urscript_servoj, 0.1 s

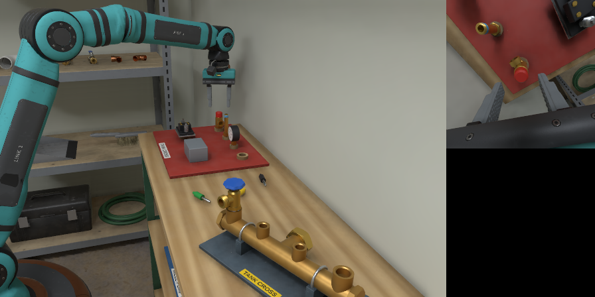R joints -38 22 78 0 79 -43, 708 496 113, 0 0 -100, -99 17 0, 54. Camera 581 -829 494, 10 92 -39, 99 -11 0
servoj([-0.6553, 0.3833, 1.3669, -0.0035, 1.3873, -0.7429])
rq_move(130)

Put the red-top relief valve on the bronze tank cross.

servoj([-0.6565, 0.3870, 1.4029, -0.0038, 1.3490, -0.7502])
